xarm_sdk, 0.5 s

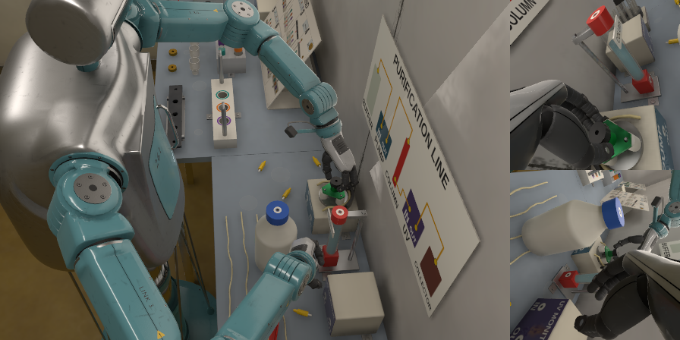R 430 -202 179, 47 -4 -88, 8 100 0, 36, tips 15 21 125, 21 72 126, 4 71 125. L 525 69 144, 0 1 -100, -59 81 0, 29, tips 15 -25 124, 22 -69 125, 4 -69 125. Base. Camera 252 -710 1146, 6 64 -77, 100 -8 1
right.set_servo_cartesian([429.8, -202.2, 179.2, 180.0, 27.9, 175.1])
right.set_gripper_position(315)
right.move_thumb(14.7, 21.3, 124.6)
right.move_index(21.5, 72.2, 125.5)
right.move_middle(4.0, 71.5, 125.0)
left.set_servo_cartesian([525.0, 68.6, 144.1, 179.7, 0.3, -143.8])
left.set_gripper_position(260)
left.move_thumb(15.0, -25.0, 123.9)
left.move_index(21.8, -69.3, 125.2)
left.move_middle(3.8, -69.2, 125.3)
base.move(0.0, 0.0, 0.0)

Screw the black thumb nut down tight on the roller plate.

right.set_servo_cartesian([430.2, -202.2, 178.9, 180.0, 27.9, 175.1])
right.move_thumb(14.8, 21.1, 124.6)
right.move_index(21.4, 72.3, 125.5)
right.move_middle(4.1, 71.5, 125.0)
left.set_servo_cartesian([526.2, 67.5, 144.0, 179.9, 0.4, -95.6])
left.set_gripper_position(306)
left.move_thumb(15.0, -22.0, 123.9)
left.move_index(20.8, -71.9, 125.2)
left.move_middle(3.8, -71.2, 125.3)
